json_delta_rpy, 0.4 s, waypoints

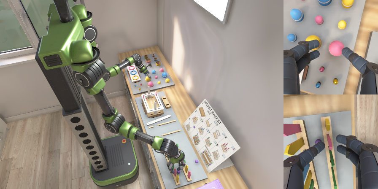R 435 -545 880, -12 -21 -97, -99 2 11, 22, tips 0 -20 145, 12 19 147, -12 19 147. L 530 366 905, 45 18 -87, 16 -98 -13, 43, tips 0 31 145, 12 -30 146, -12 -29 146. Base. Camera 178 -983 2070, 13 69 -71, 96 -26 -7

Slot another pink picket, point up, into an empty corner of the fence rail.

{"right": {"position": {"x": 0.5, "y": 1.9, "z": -4.0}, "thumb": {"thumb_x": 0.0, "thumb_y": 0.1, "thumb_z": -0.1}, "index": {"index_x": 0.0, "index_y": -1.5, "index_z": 0.0}, "middle": {"middle_x": 0.0, "middle_y": -1.5, "middle_z": 0.0}}, "left": {"position": {"x": -0.4, "y": 0.5, "z": -0.1}, "grip": 0.35, "thumb": {"thumb_x": 0.0, "thumb_y": 0.3, "thumb_z": -0.3}, "index": {"index_x": 0.0, "index_y": -0.4, "index_z": 0.1}, "middle": {"middle_x": 0.0, "middle_y": -0.1, "middle_z": -0.1}}, "base": {"forward": -0.6, "left": -0.2, "turn_left": 0.0}}
